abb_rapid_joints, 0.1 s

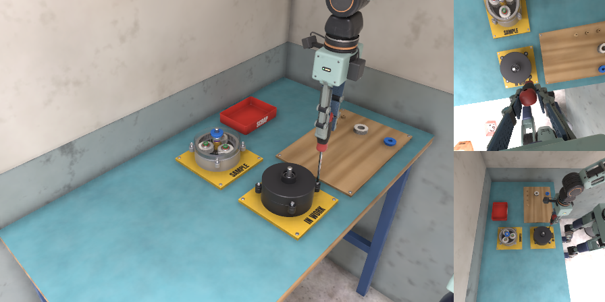R joints 3 11 9 112 -2 56 1, 444 37 1094, 0 1 -100, 10 -100 -1, 32. Torso joints 417. Base. Camera 83 720 1583, 56 -57 -60, -72 -70 -1
MoveAbsJ [3.3,11.5,9.2,112.1,-1.8,56.4,1.2], vmax, fine, tool0;
g_MoveTo 31.8;
Set_torso [417.4];
Set_base [0.0,0.0,0.0];

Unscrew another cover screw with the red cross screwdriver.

MoveAbsJ [6.2,11.4,12.7,112.8,-2.9,55.7,-26.8], vmax, fine, tool0;
g_MoveTo 0.2;
